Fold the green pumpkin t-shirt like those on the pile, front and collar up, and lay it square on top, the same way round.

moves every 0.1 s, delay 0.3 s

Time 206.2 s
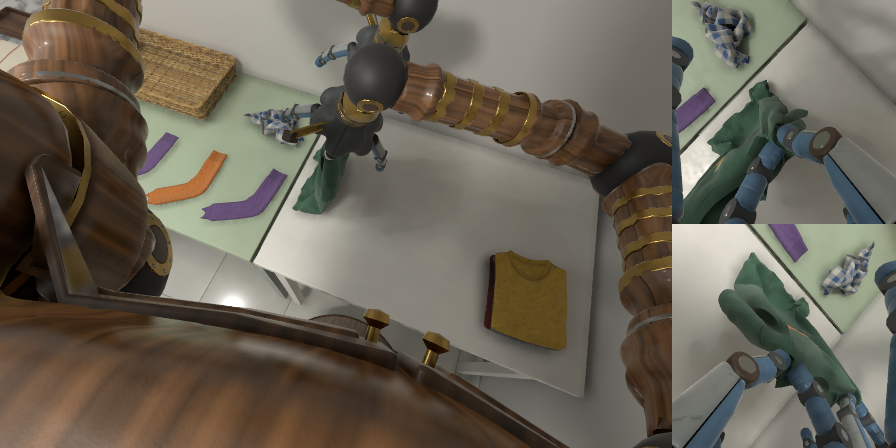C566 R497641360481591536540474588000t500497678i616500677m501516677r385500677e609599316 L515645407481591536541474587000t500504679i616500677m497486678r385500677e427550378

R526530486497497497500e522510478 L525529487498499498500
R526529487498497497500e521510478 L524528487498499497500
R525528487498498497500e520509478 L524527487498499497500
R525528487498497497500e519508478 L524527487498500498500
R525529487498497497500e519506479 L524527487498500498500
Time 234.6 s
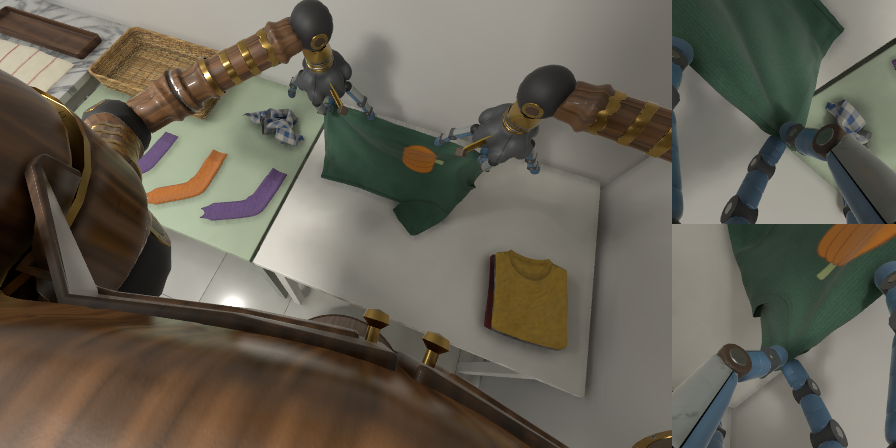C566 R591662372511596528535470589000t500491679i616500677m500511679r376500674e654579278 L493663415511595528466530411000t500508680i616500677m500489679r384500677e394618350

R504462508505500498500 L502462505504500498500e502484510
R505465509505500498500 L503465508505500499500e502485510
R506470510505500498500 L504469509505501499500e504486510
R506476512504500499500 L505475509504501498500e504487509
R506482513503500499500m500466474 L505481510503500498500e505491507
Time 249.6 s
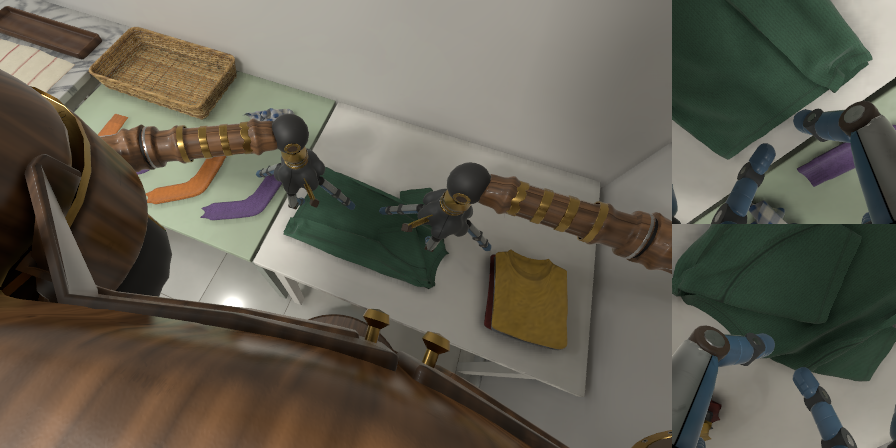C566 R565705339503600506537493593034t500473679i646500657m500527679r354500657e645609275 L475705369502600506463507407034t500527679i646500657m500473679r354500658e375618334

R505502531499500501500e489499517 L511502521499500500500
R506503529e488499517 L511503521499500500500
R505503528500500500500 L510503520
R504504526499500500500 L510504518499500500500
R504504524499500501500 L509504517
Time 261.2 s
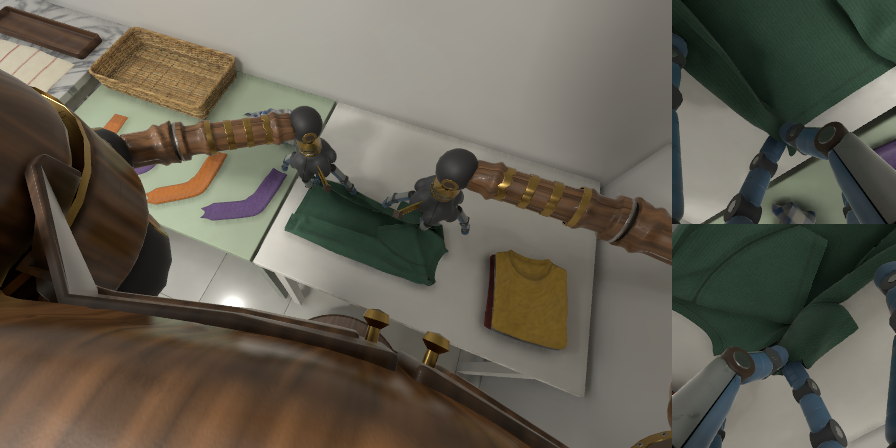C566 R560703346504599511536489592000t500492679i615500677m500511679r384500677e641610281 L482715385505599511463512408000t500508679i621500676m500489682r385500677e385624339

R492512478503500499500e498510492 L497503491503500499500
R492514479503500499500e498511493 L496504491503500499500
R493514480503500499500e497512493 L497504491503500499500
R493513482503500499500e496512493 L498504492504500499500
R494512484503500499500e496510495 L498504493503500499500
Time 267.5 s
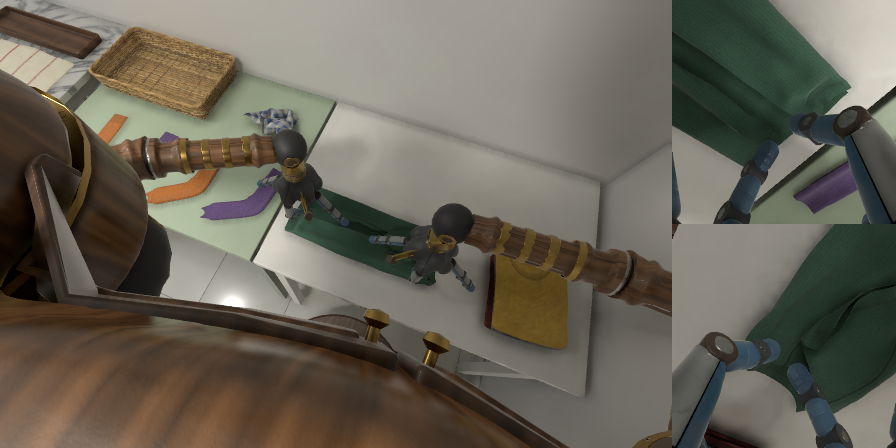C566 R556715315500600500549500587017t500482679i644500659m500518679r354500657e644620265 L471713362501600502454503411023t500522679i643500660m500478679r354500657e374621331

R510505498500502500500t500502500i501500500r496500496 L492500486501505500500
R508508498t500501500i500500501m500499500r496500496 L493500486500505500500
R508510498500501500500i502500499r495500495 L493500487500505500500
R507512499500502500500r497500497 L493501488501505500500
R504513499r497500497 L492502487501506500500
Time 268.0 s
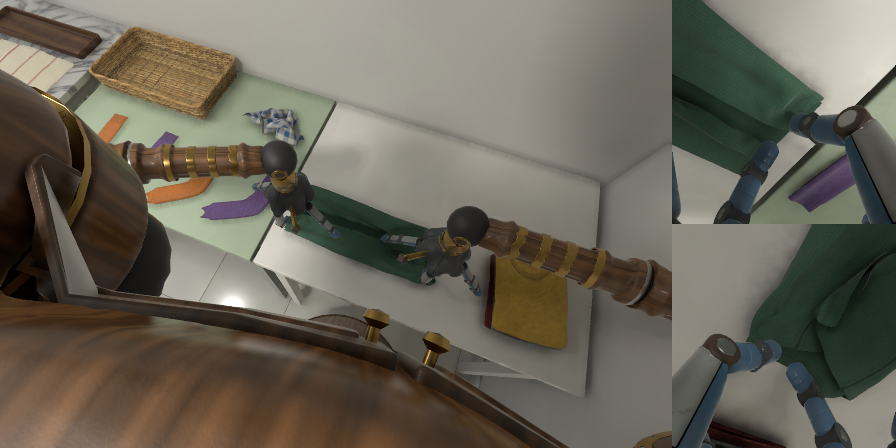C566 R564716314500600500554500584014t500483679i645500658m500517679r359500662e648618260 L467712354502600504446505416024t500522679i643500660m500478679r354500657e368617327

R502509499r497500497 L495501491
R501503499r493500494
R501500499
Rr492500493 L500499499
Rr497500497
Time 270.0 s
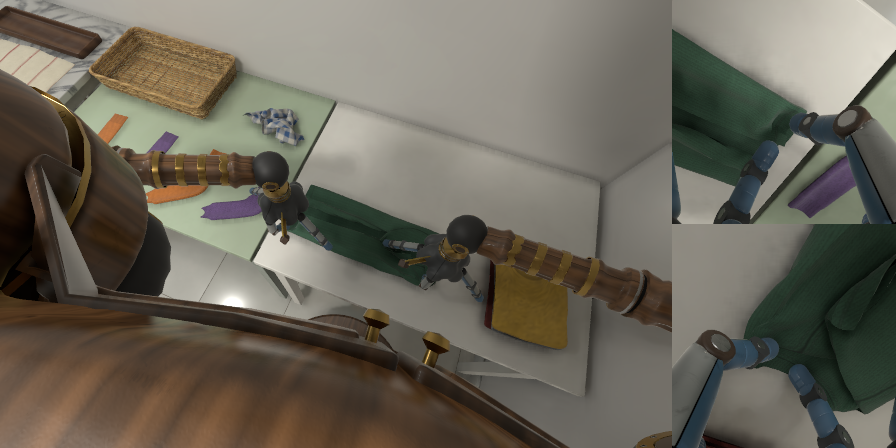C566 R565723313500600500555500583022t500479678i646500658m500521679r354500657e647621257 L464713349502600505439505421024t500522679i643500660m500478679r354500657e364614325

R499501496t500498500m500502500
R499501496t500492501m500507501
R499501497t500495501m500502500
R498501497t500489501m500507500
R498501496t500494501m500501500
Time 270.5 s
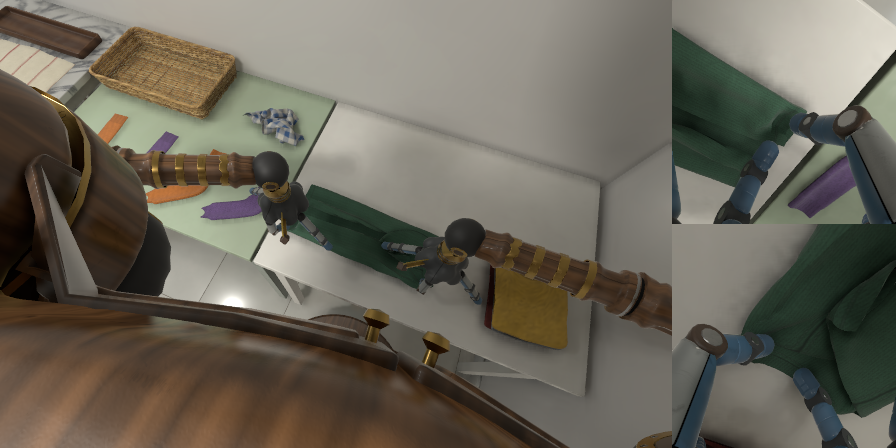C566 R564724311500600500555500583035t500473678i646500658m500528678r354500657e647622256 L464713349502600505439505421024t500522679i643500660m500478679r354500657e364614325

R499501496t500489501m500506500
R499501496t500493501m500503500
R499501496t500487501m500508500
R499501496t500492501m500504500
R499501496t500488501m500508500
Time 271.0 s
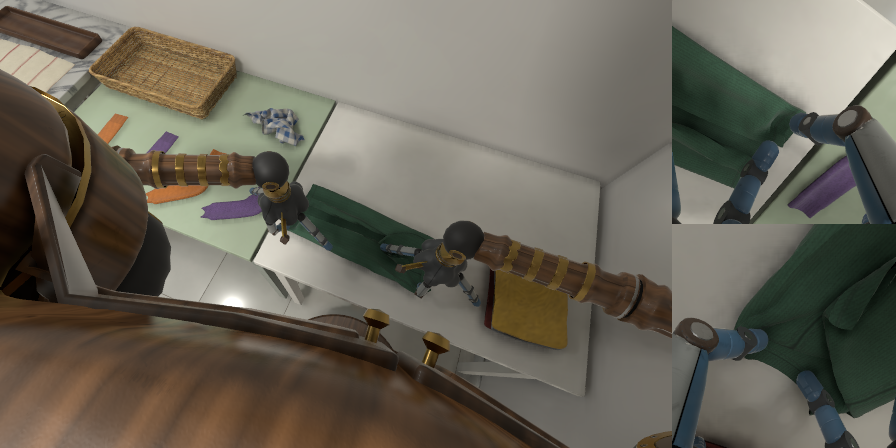C566 R563725310499600500555501583051t500463678i646500658m500534679r354500657e646622255 L464713349502600505439505421024t500522679i643500660m500478679r354500657e364614325

R499501496
R499501497t500492501
Rt500493501
Rt500498500i499500501m500499500r502500502
Rt500501500i498500501r503500503
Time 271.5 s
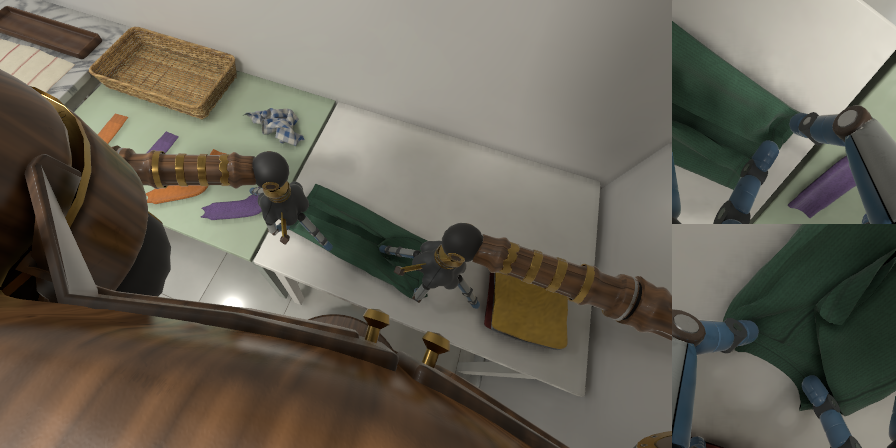C566 R562725309499600500555501583070t500452678i646500658m500542678r354500657e646623255 L464713349502600505439505421024t500522679i643500660m500478679r354500657e364614325

Ri498500502r504500503
Ri498500501r502500502
Ri498500502r501500501
R501495499r501500501
R501486499501501499500r500500499
R500481499i500500499r499500499
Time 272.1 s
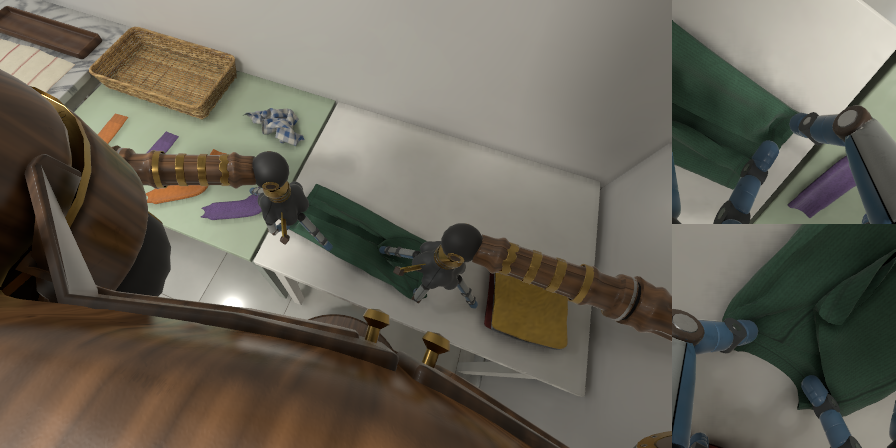C566 R562725309499600500555501584069t500452678i643500660m500541678r357500660e646623255 L464713349502600505439505421024t500522679i643500660m500478679r354500657e364614325

R499480500i501500499r501500500 L500499498500501500500
R498482501i500500499r501500501
R498488501t500503501i504500497m500503501r497500497
hold
Rt500504500
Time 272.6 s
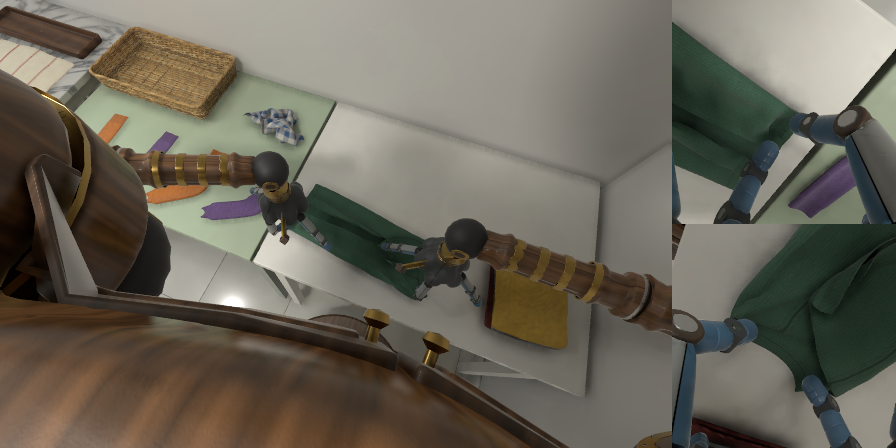C566 R562717309500600501556499583070t500452678i643500660m500541678r358500661e648621255 L464713349502600505438505421024t500522679i643500660m500478679r354500657e364614325

R500499499t500501500m500498500
R498494503t500506500m500492500
R496489508500501500500t500511500m500488500
R494487513t500512500m500488500 L500500499500501500500
R492488517t500512500m500487500
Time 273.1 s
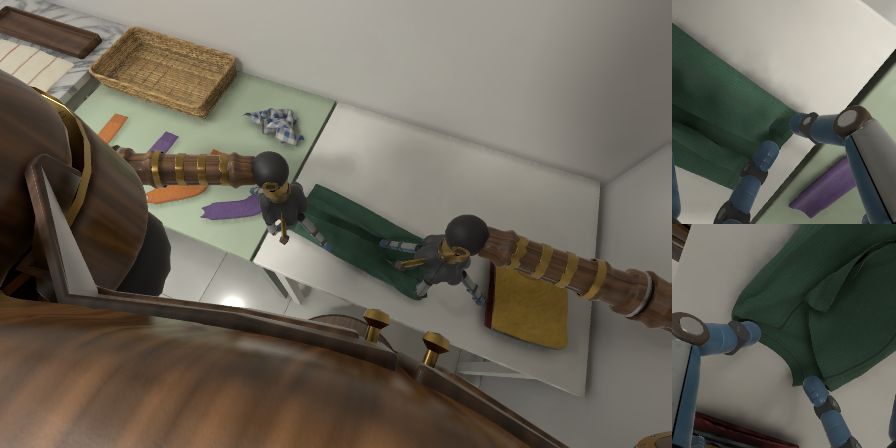C566 R561714309500600500556500583067t500456679i646500658m500542679r354500657e648620256 L464713349502600505438505421024t500522679i643500660m500478679r354500657e364614325

R490490520500501500500t500512500m500489500 L500500499500501500500
R489492524t500502499i499500500m500497499r501500501
R487494530499501500500t500501500i500500499m500498500r499500500e485502528 L500499499500501500500
R484494536500502501500t500501500i501500499m500498500e482501532 L499500499500502501500
R482494540500502501500t500503500i502500498m500497499r502500502
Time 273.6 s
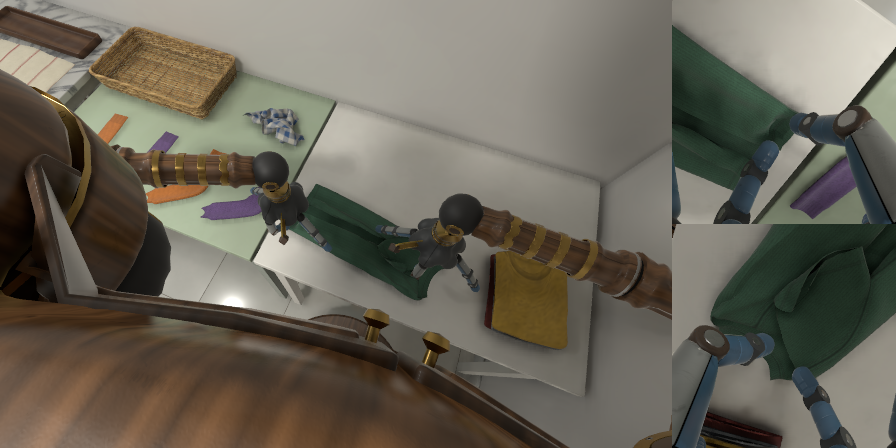C566 R558709317500600500557500582034t500473679i646500658m500526680r354500657e645621263 L464713349502600505437505422024t500522679i643500660m500478679r354500657e364614325

R480495542500501500500t500501500i504500496m500498500r501500501 L500500499501502500500
R478496542500501500500t500501499m500498499
R476497541501502500500i503500497r501500501e472499534 L500499498500501500500
R476497537501502500500t500503500i505500496m500499500r500500499e472497532 L500500498500501500500
R475498532501502501500t500500501i504500496m500499500r501500500e472498529 L500500498500502500500
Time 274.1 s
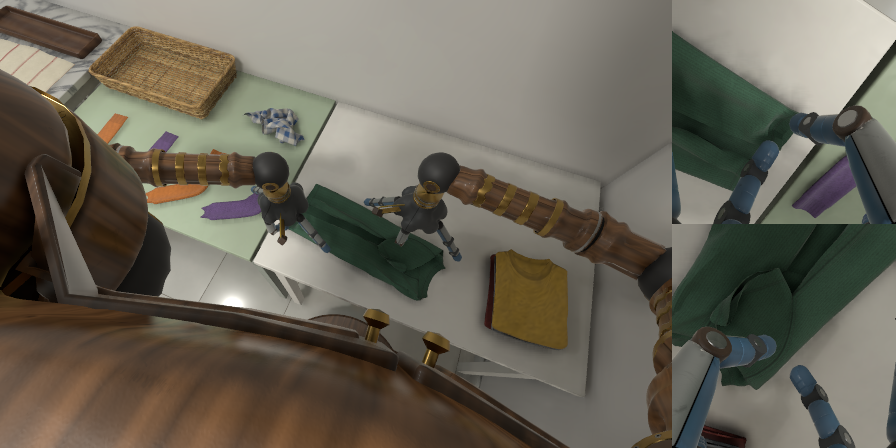C566 R547705340500600498559502580028t500475679i641500662m500523679r354500658e634622280 L463713349502600505435505424024t500522679i643500660m500478679r354500657e364613326

R473499528501502501500t500499500i503500497r501500501e472499526
R472499527501502501500t500501500i505500496m500501500r498500499e470499525 L501499499500501500500
R471500526i503500497m500501500e468499524 L501500499
R471501525501502500500e467498524
R470501524500502500500i505500496e466497523 L500500498501501500500
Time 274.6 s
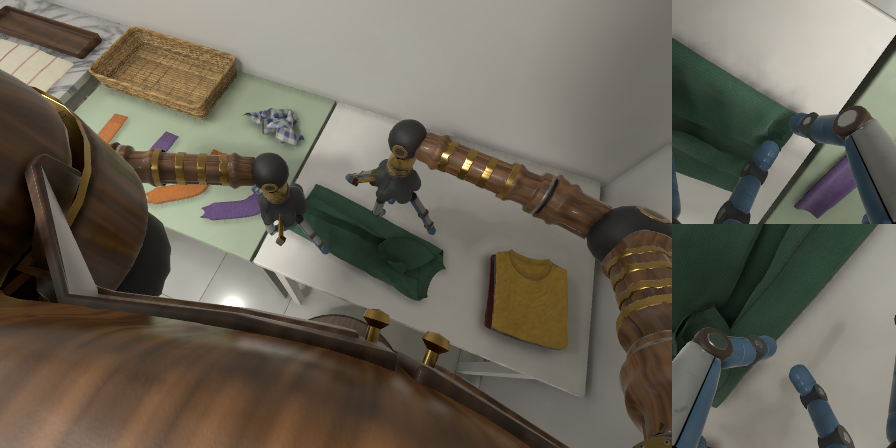C566 R533705359499600497562503578025t500476678i640500663m500521678r355500658e618621297 L463713348502600505433505426024t500522679i643500660m500478679r354500657e364612326

R470501524500502501500i505500496e465496521
R471502523501502501500e465496519 L500500499500501500500
R472502521501502501500i503500497e466496517 L501500499500501500500
R473502519501502501500e467497515
R474502517501502500500e466496514 L500499499500501500500
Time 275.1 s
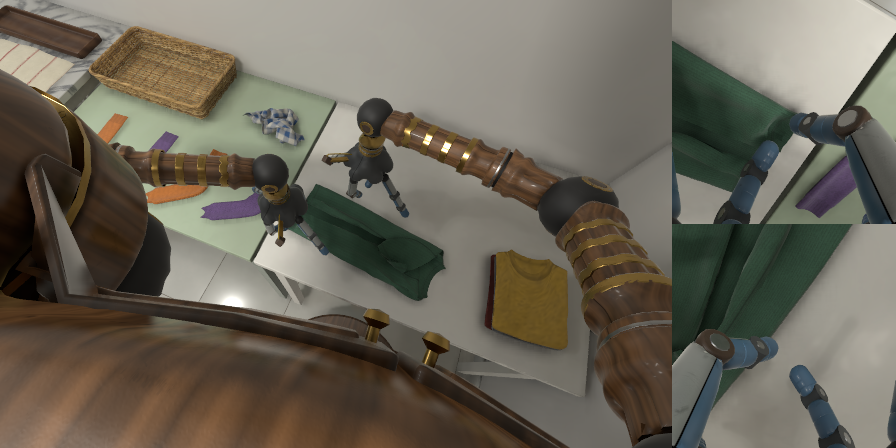C566 R517706373499600495565504576024t500478679i644500660m500522678r354500657e600620310 L463714348502600506432505427024t500522679i643500660m500478679r354500657e364612326

R476503513500502500500e468496511 L500500499
R477504511e470496509
R477505509501501501500 L501500499501501499500
R477506506 L500500499
R477508502501501501500 L500501499
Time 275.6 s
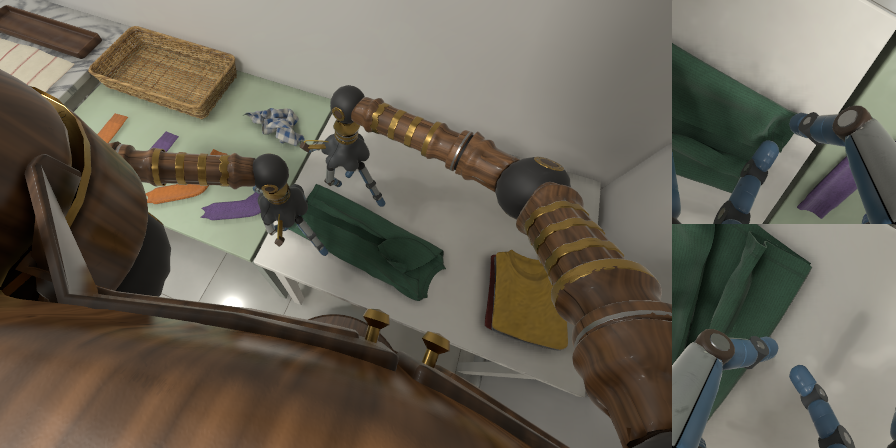C566 R502708383499600494568506573024t500478679i646500658m500522678r354500657e581617318 L463714348502600505431505428024t500522679i643500660m500478679r354500657e365612326

R478510500501502501500
R478511498 L501501499499501500500
R480510497 L501501500
R487507497
hold
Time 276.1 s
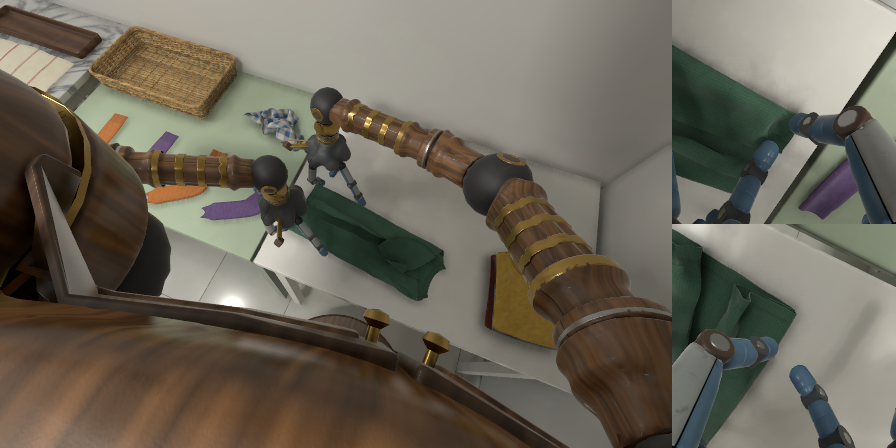C566 R489713385497600494570506571024t500478679i646500658m500522678r354500657e567618320 L463715348503600506430506429024t500522679i643500660m500478679r354500657e364612326

R500499498
hold
hold
hold
hold
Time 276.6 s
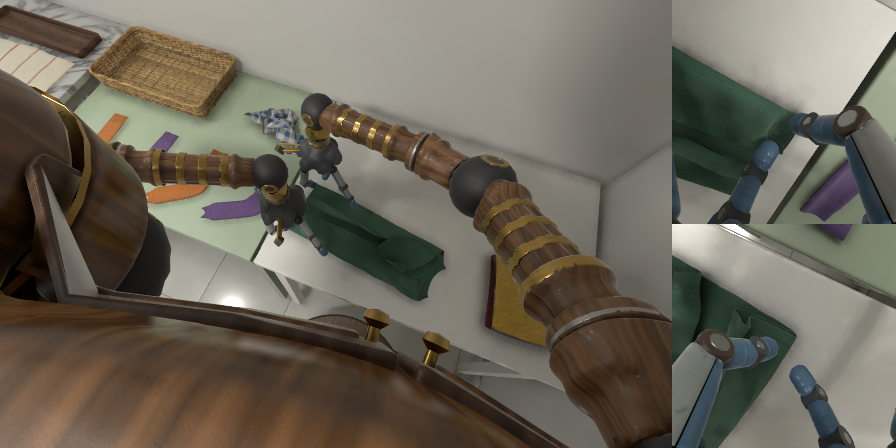C566 R485715385497600494570506571024t500478679i646500658m500522678r354500657e561619320 L464715348503600505430506429024t500522679i643500660m500478679r354500657e365612327

R500498499500501500500
hold
R501498499
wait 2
R501502497 L500502498
R501505496e497499500 L500505499
R501508495 L501508499
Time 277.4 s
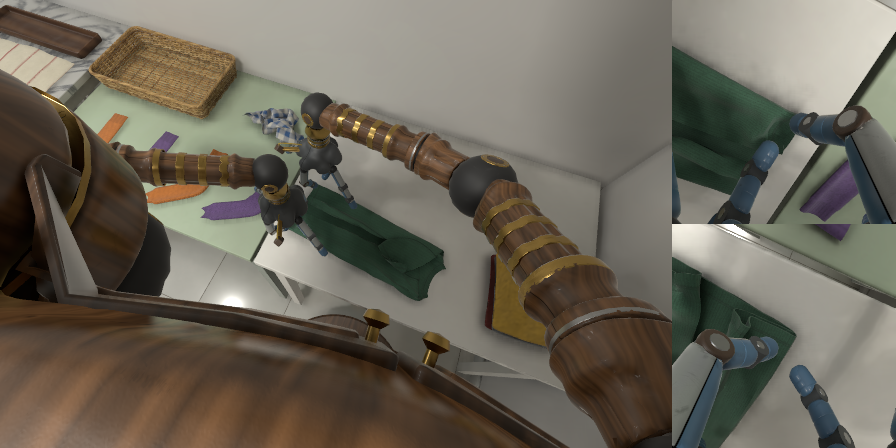C566 R484715385497600494570506571024t500478679i646500658m500522678r354500657e561619320 L464715348503600505430506429024t500522679i643500660m500478679r354500657e365612326

R502509496 L501510499
R502511495 L501511499501500500500
R501510495501499500500 L500510499
R501509494 L500508499
R501506495 L501506499
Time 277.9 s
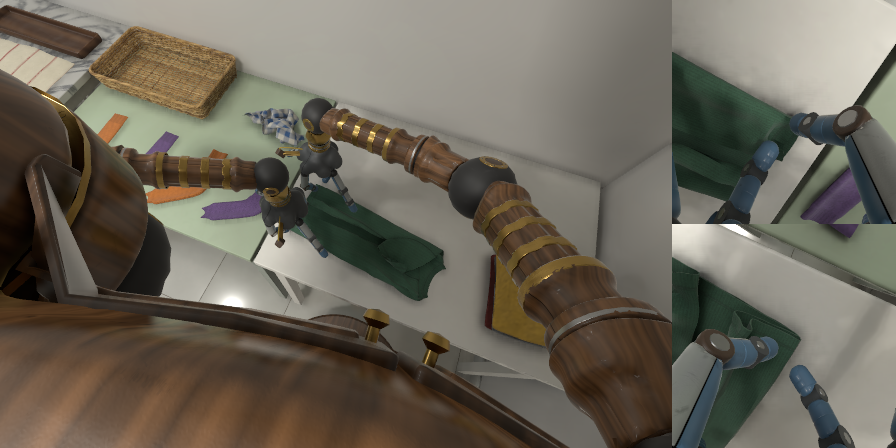C566 R485718384497600494570506571024t500478679i646500658m500522678r354500657e561620319 L464718348503600505430506429024t500522679i643500660m500478679r354500657e366614326

R501503497 L501503499
hold
hold
hold
L501500499
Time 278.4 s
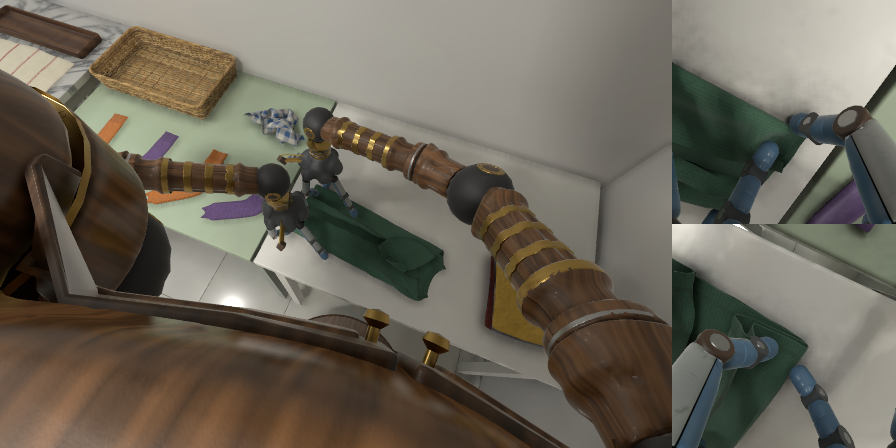C566 R485723382497600495570505571024t500478679i646500658m500522678r354500657e561622318 L464723349503600506430506429024t500522679i643500660m500478679r354500657e367616325

R500501498 L501501499
R500503498 L501501499
R501503499 L500501499
R501502499 L500502499
R501503498
R501503498 L500501499
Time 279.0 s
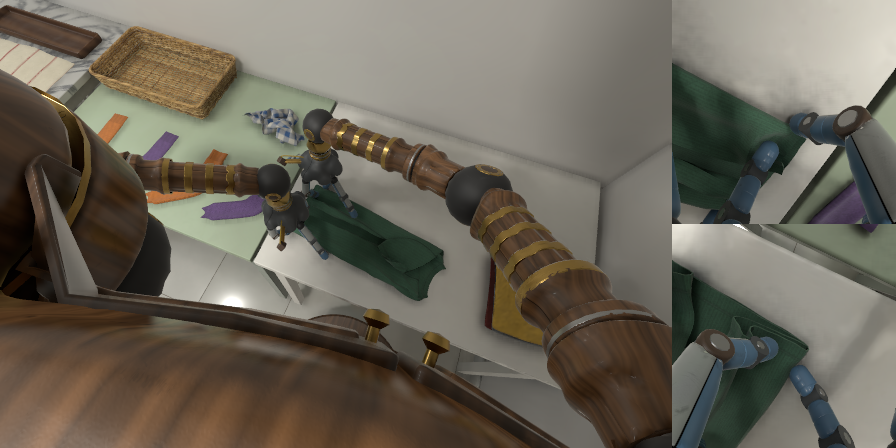C566 R485724382497600495570506571024t500478678i646500658m500522678r354500657e560622318 L464724349503600506430506429023t500522679i643500660m500478679r354500657e367616325

R501503499t500499501 L500502499
Rt500503501m500496501 Lt500495500i503500497m500505500
R500503498 L501501500
Rt500498500m500496500 Lt500495500
R500503497t500497500m500495500 L501502500t500495500i503500497m500505500
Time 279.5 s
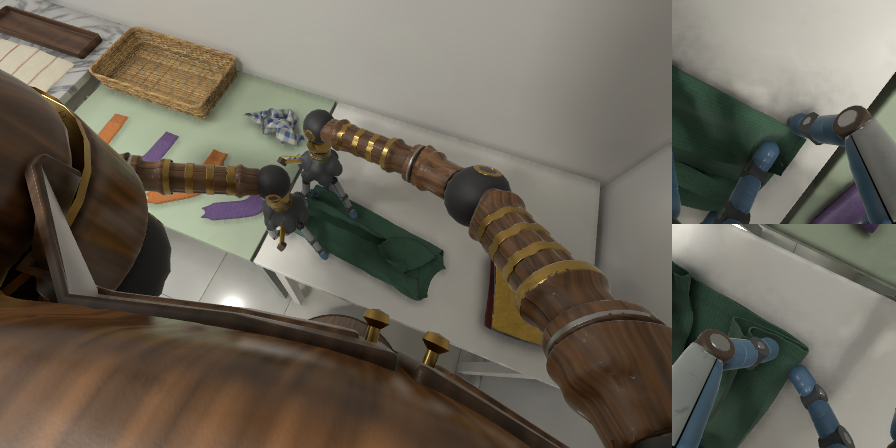C566 R485725382497600495570506571023t500479678i646500658m500522678r354500657e560623318 L464725349503600506430506429023t500521679i643500660m500479679r354500657e367616326

Rm500495500 L501501500t500495500m500499500
R500502497m500496500 L501501500t500495500m500499500
R499502496m500496500 Lt500495500
R499502496m500496500 L501501500t500495500
R499502496m500496501 L502501500t500495500m500498501
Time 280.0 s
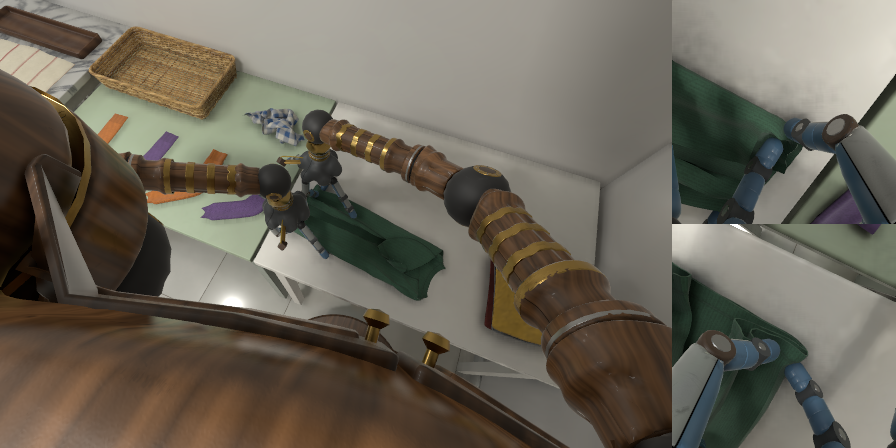C566 R484725382497600495570506571014t500481677i646500658m500514679r354500657e560623318 L464725350503600506430507429009t500513679i642500661m500484678r354500657e367617326

Rm500496500 L502501500t500495500
Rm500495501 L502501500t500494501
R500503497m500494502 Lt500493498i503500497m500506498r501500501
Rm500494501 Lt500487490i500500499m500520489r504500504
Rt500504499i499500501m500494495r501500501 Lt500479482i497500503m500532479r508500507
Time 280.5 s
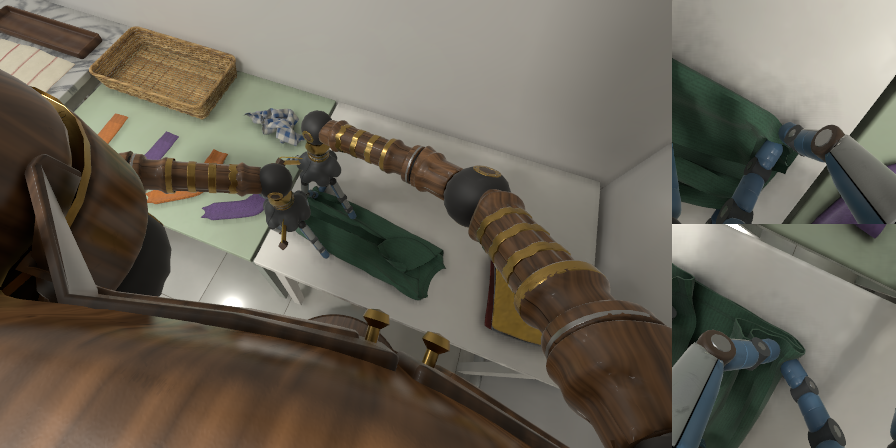C566 R484725381497600495570505571008t500481677i646500658m500508679r354500657e560623318 L465725350503600506430506429002t500506680i642500661m500484678r354500657e368617326

Rt500514493i494500505m500480485r504500504 L501501500t500476481i494500505m500533477r509500507
R500502497t500521488i492500506m500470476r508500507 Li494500504r509500507
R501502498t500521487i492500506m500467474r509500507 Li493500505r508500506
Ri492500506r509500507 L500501499i495500504r508500505
Ri492500505r508500506 Li493500504r508500505
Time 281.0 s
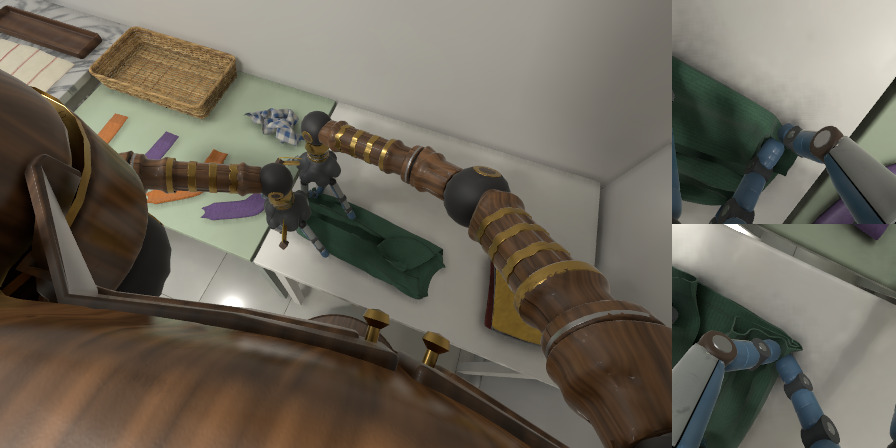C566 R484725381497600495570506571000t500482677i642500661m500502679r356500659e560623317 L465725350503600506430506429000t500505679i637500666m500486677r363500665e368617326

Ri492500505r508500505 Li497500502r506500504
Ri492500505r508500505 Lr507500504
Ri492500505r506500504 Lr505500503
Ri492500504r507500504
Ri492500504 Lr502500501
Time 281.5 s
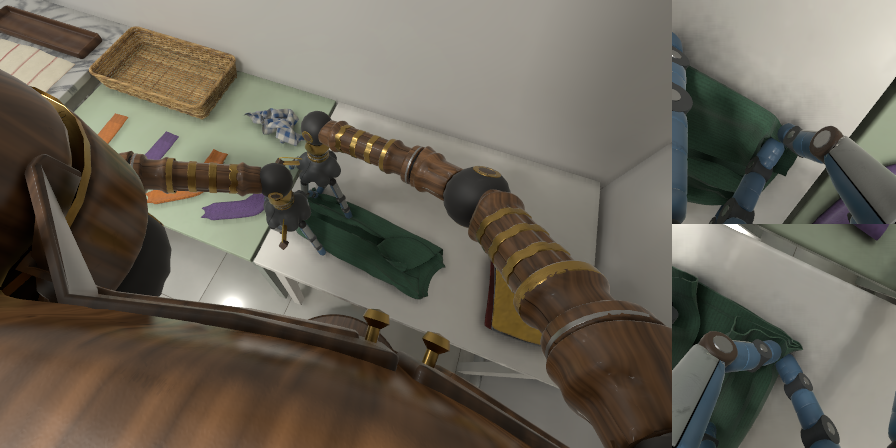C566 R484725381497600495570506571000t500482677i631500668m500502679r368500669e560623317 L465725350503600506430506429000t500505679i625500674m500486677r373500672e368617326

Ri493500504r503500501
Rr503500501
Ri496500502r504500502 Lr501500500
R502500498500501500500r505500502 L501499499r501500500
R504495497 L503495497r502500501
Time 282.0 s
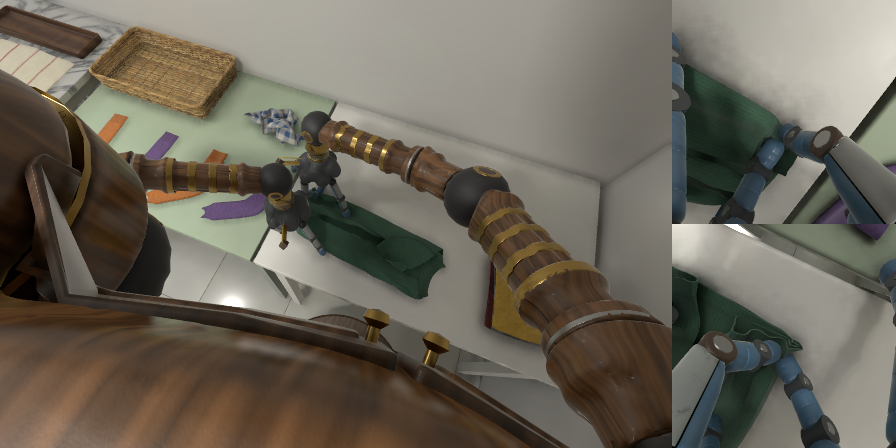C566 R484725381497600495570506571000t500482677i618500676m500502679r378500674e560623317 L465725350503600506430506429000t500505679i626500673m500486677r379500675e368617326

R506490497500501500500r503500501 L505490496500501500500r503500501
R507487496 L507486495r503500501
R509485495 L508485493
R509485494 L509485492r502500501
R511484493 L510484492
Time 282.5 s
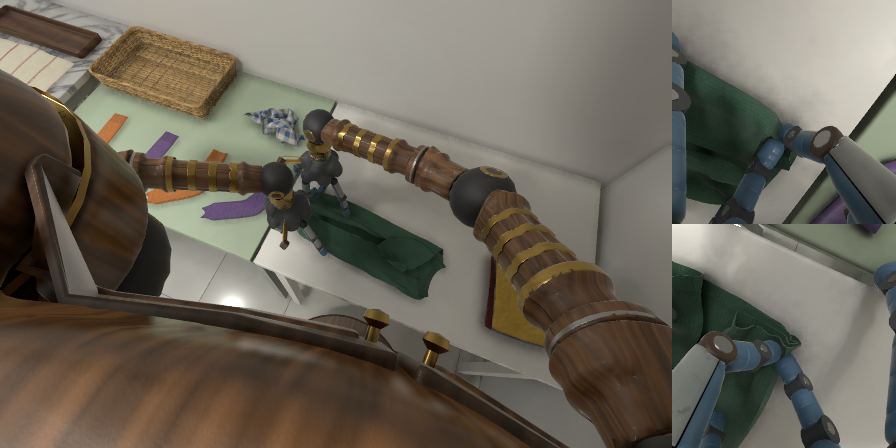C566 R485723380497600495571506571000t500482677i615500677m500502679r384500677e563623317 L466723349503600505429506429000t500505679i626500673m500486677r381500676e368617326

R512482492 L512483491
R515480491e520495501 L514481490
R518479490e523494500 L517479488
R521478488e524496497 L520478487
R522477486e525497496 L522478486
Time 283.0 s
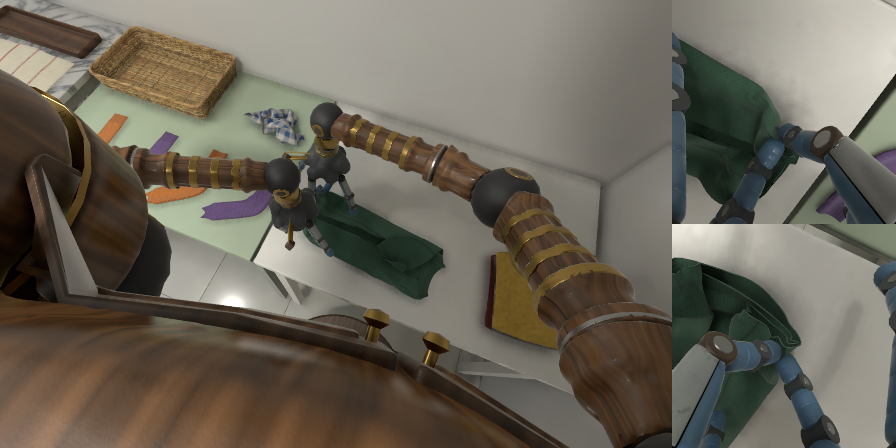C566 R491714377497600495571506570000t500482677i615500677m500502679r384500677e572623316 L472713345504600506429506430000t500505679i626500673m500486677r385500677e369616329

R523478486e525497495 L523478485
R523479486e524496495 L523478485
R522480486 L521480486
R521482487 L521482486
R520483487 L520484487500499501500
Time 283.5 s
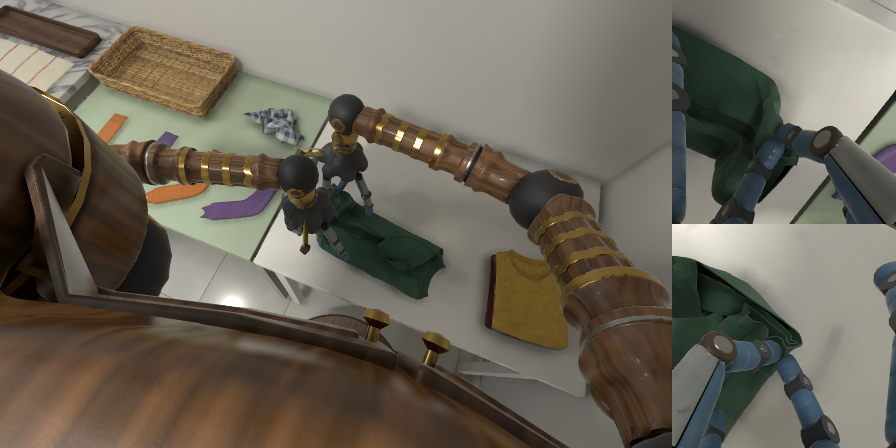C566 R502702371497600496571505570000t500482677i615500677m500502679r384500677e588621314 L482701339503600506429506430000t500505679i626500673m500486677r385500677e376619334

R520484487499500500500 L520484487
R521485487e521496492 L521485487
R521485487500500500500e521495492 L520486487
R520485488500500501500e521497490 L520486486501500501500
R520486488500500501500e520499489 L520486487e532504517
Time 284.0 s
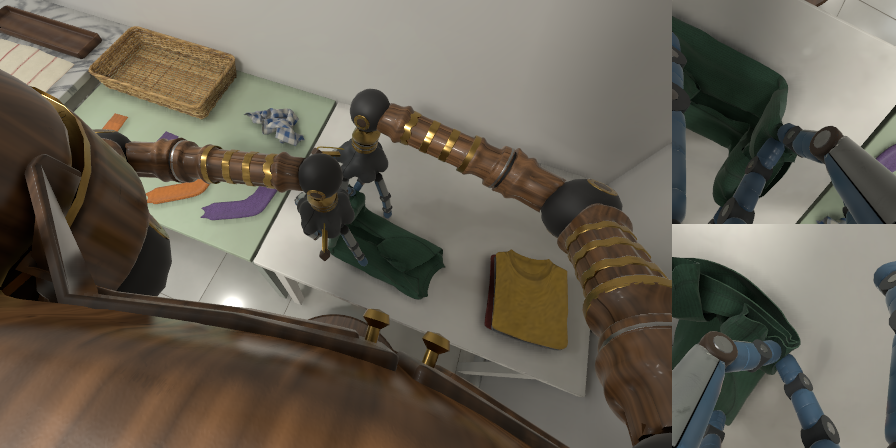C566 R513692364496600496571506570000t500482677i615500677m500502679r384500677e601620309 L493692332503600505430506429000t500505679i626500673m500486677r385500677e387625340

R521488487500500501500e520499488 L521488487501500502500e534495525
R521489487500500501500 L521489487e536488528
R516491489 L516491489e527489521
L508495495e512494510
L501499498500501500500
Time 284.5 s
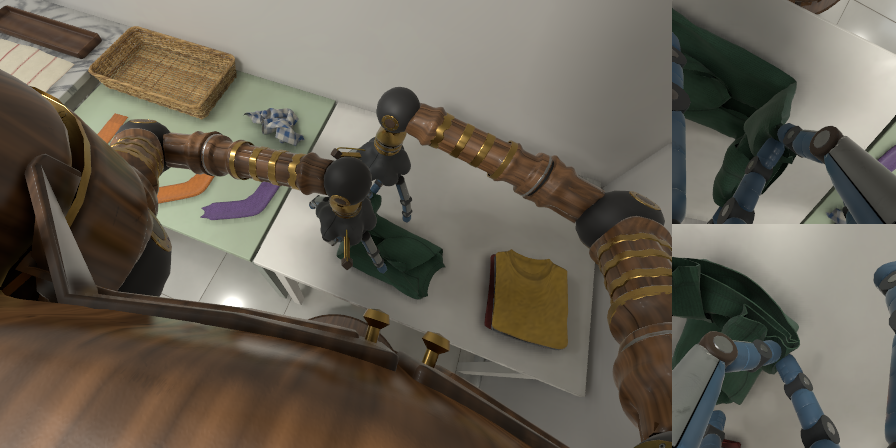C566 R523686359495600497571506571000t500482677i615500677m500502679r384500677e613619303 L503685326501600507430505429000t500505679i626500673m500486677r385500677e403628348

hold
hold
hold
hold
L502500499
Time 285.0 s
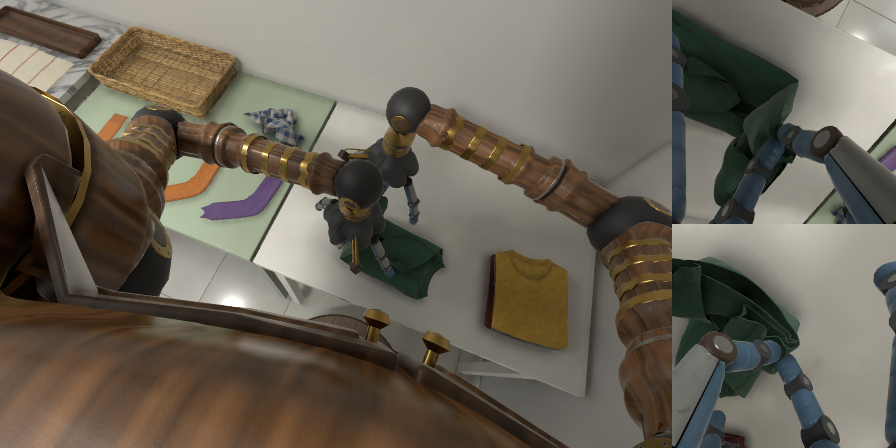C566 R527683356494600497571507571000t500482677i615500677m500502679r384500677e617618300 L507683324500600507429505430000t500505679i626500673m500486677r385500677e410625354

hold
hold
hold
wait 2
R506498496501499501500 L505499495e508498504
R512498494 L510499491501499501500e519495510
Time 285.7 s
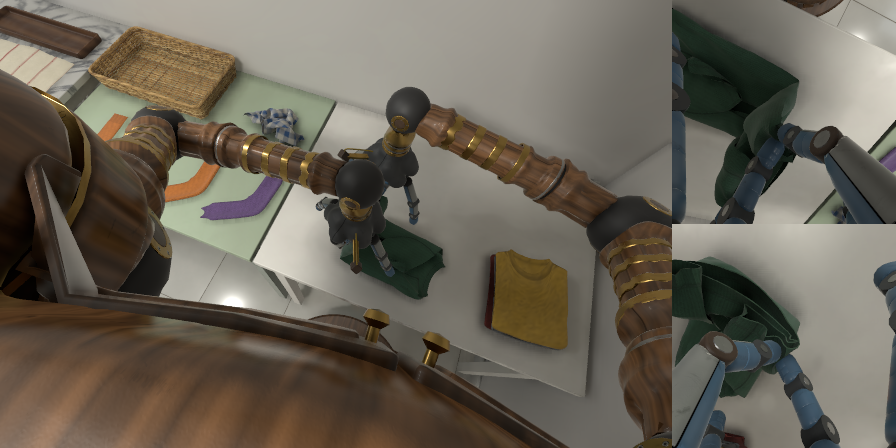C566 R526683356494600496571507571000t500482677i615500677m500502679r384500677e616618300 L507683324500600507429505430000t500505679i626500673m500486677r385500677e410625354

R516500492501500502500 L514501489e526490516
R516503491 L516503489501500501500e528486518
R517506490 L516506489e529487516
R518509489500500501500 L516509488500500501500e527496509
R518513489 L517512488500500501500e526506501
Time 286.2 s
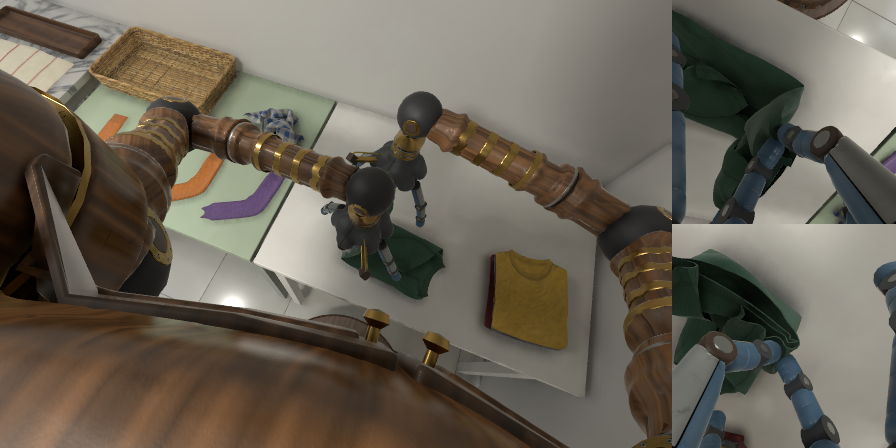C566 R531684354492600498570507571000t500482677i615500677m500502679r384500677e621619296 L511684321499600508430505429000t500505679i626500673m500487677r385500677e417623358

R519515489501500501500 L519515487
R520517488 L519517487500500501500
R521518487 L519518487501500501500
R520518488500500501500 L519518487
R519518488501500501500e512505478 L519518487501501500500
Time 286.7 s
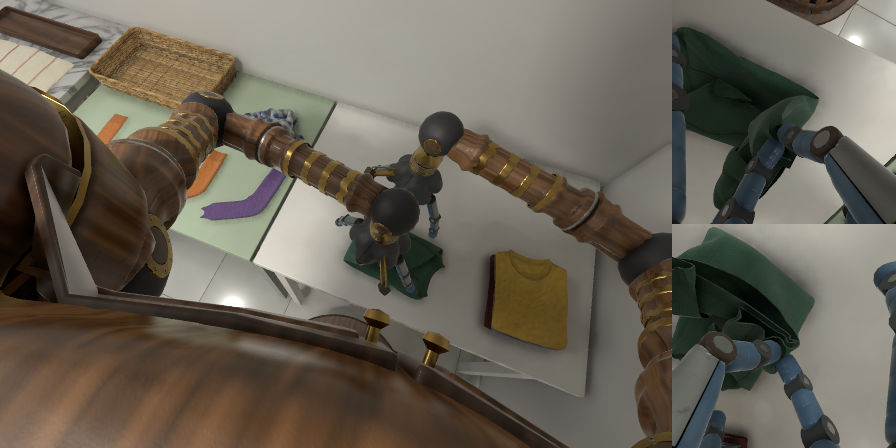C566 R541691349490600499570508571000t500482677i615500677m500502679r384500677e628623286 L521691315497600508430504429000t500505679i626500673m500487677r385500677e433623361

R519517488e512503479 L518517488
R518517488501500501500e510504479 L518517488501500501500
R518517489e509504478 L518517488
R519517489e509503479 L518517488
R518516489500501501500e508503480 L517516489501501500500
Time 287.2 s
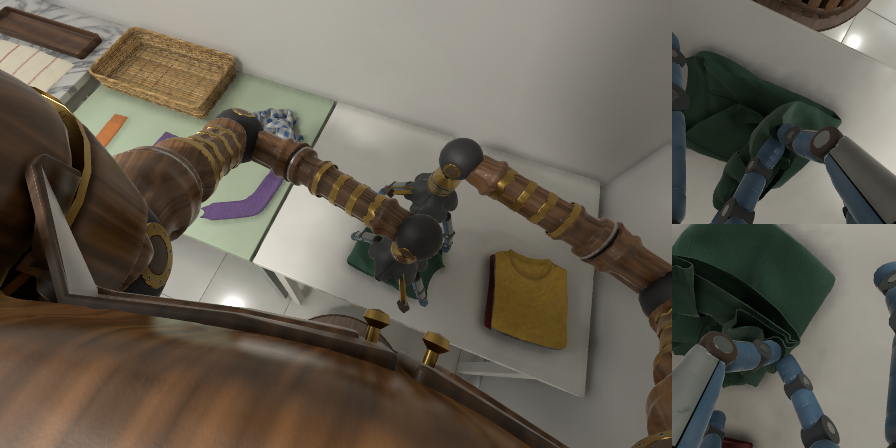C566 R551700343489599500570508571000t500482677i615500677m500502679r384500677e635626273 L530700309495599510429504430000t500505679i626500673m500487677r385500677e446630357

R517516489e508503480 L516516489
R515514490501500501500e507502482 L514514490500500500500
R513512491 L513513491500500500500
R511511492 L512511492501500500500
R510510493500500500500 L510509493
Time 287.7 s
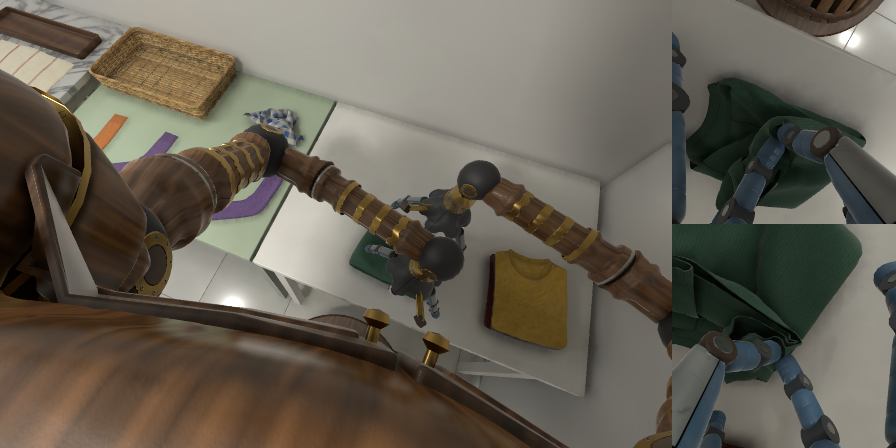C566 R561709338487599500570509571000t500482677i615500677m500502679r384500677e639628261 L540709303493599511429503430000t500505679i626500673m500487677r385500677e458635352

R509509494 L508509493500500500500e511501496
R509507494501500501500 L508508494
R508507495 L507507495
R506506495 L505506495501500500500
L502503497
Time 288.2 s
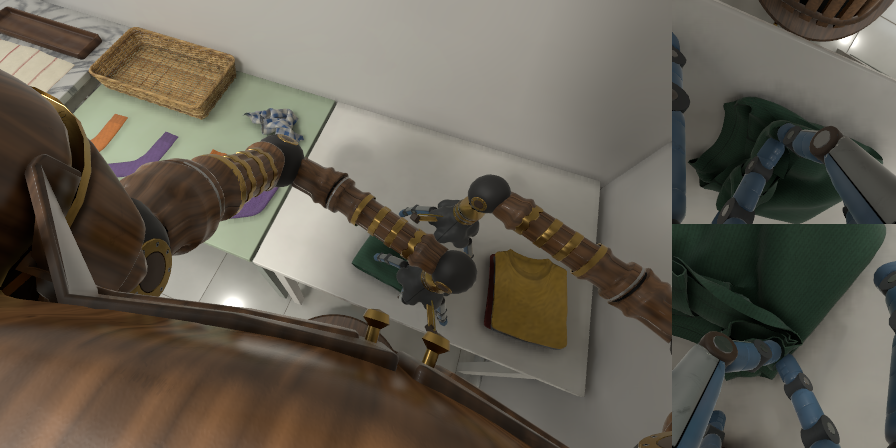C566 R567716334486599501570509571000t500482677i615500677m500502679r384500677e642629253 L547716299491599512429502430000t500505679i626500673m500487677r385500677e466638348

R500500499 L500500499
hold
hold
hold
hold
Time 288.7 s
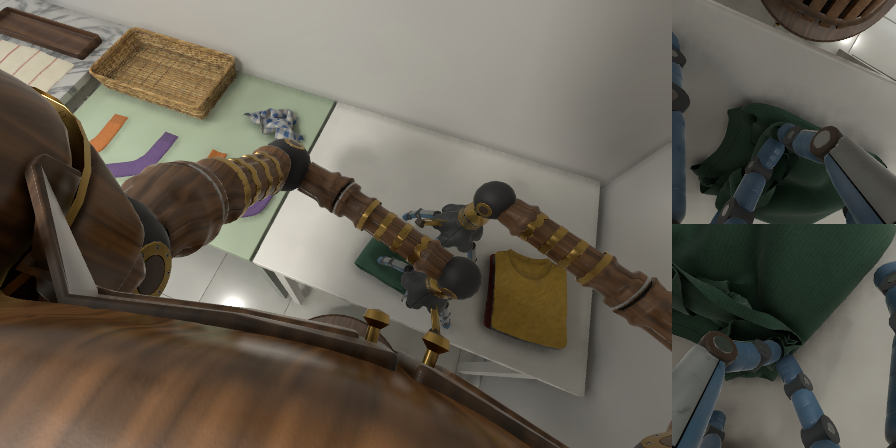C566 R570718332485599502570509571000t500482677i615500677m500502679r384500677e643629249 L549718298491599513429503430000t500505679i626500673m500487677r385500677e469639346

L498499500
R498499500
hold
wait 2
R494492502500501500500 L493492502499501500500
R488484506 L487485504
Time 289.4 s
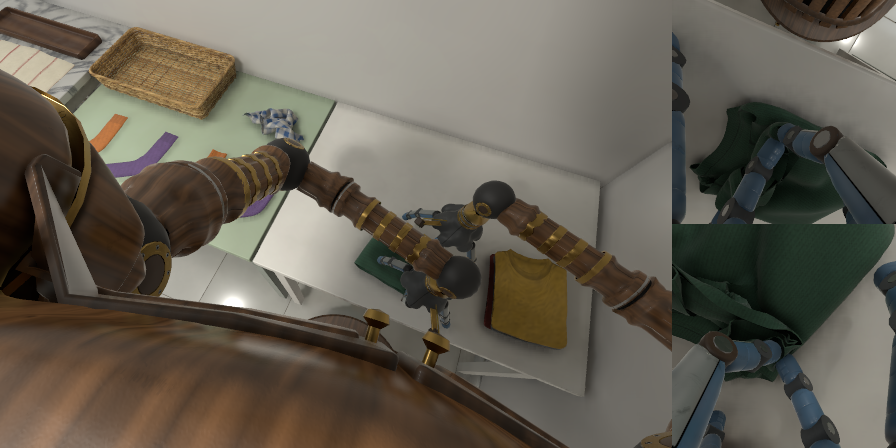C566 R570718333485599502570509571000t500482677i615500677m500502679r384500677e642629250 L549718298491599513429503430000t500505679i626500673m500487677r385500677e469639346

R485481508500500499500 L484481506
R484481508e497495520 L484481507500500499500
R485480508499500499500 L485481508
R485480509499500499500 L484481508499500500500
R483479509499500499500 L483479508499500500500e483489512
